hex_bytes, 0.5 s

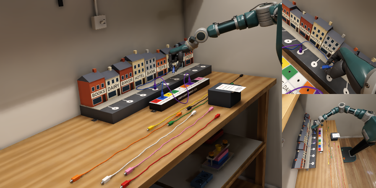R 132 428 1641, -27 96 -9, -89 -21 40, 3, tips 14 30 125, 19 51 125, 6 45 62, -10 44 55, -22 42 50. Base. Camera 550, -3 32 95, 100 8 0

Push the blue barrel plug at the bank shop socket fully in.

97C8838237D147D55CFFF800800800800800800800800800800800800800800800800800800
